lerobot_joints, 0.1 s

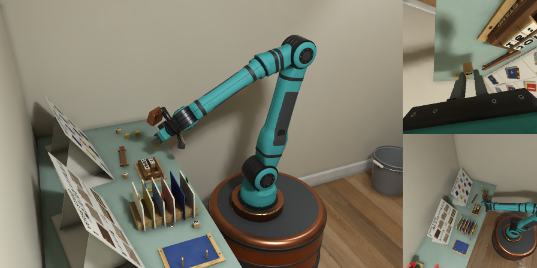R joints 3 -18 135 -54 47 88, 515 -160 75, 37 -62 -69, 86 52 -1, 19. Camera 983 1247 960, -38 -78 -50, -90 44 -1
{"j1.pos": 3.4, "j2.pos": -17.8, "j3.pos": 134.9, "j4.pos": -54.0, "j5.pos": 47.3, "j6.pos": 88.1, "grip.pos": 17}

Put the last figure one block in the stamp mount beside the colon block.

{"j1.pos": 8.1, "j2.pos": -23.3, "j3.pos": 134.3, "j4.pos": -42.3, "j5.pos": 35.1, "j6.pos": 60.5, "grip.pos": 0}
